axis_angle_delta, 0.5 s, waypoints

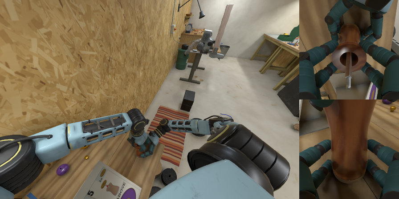R 337 -139 30, -6 96 -29, 100 7 0, 48, tips 19 -32 131, 19 32 131, -19 33 131, -19 -33 131. L 338 -139 122, 0 2 -100, -93 -38 0, 29, tips 19 22 130, 19 -23 130, -19 -23 130, -19 23 130. Base. Camera 121 -52 666, 59 -43 -68, -59 -81 0

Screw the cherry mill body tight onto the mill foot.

right position: 0.0 0.0 0.0; gripper: 4.8; thumb: 0.0 0.0 0.0; index: 0.0 0.0 0.0; middle: 0.0 -4.0 -1.5; ring: 0.0 4.0 -1.5
left position: 0.0 0.0 0.2; rotation: 0.00 0.01 -1.00 1.1; gripper: 1.5; thumb: -0.1 -0.9 -0.3; index: 0.0 1.6 -0.5; middle: 0.0 1.6 -0.5; ring: 0.0 -1.7 -0.6
base: 0.0 0.0 0.0
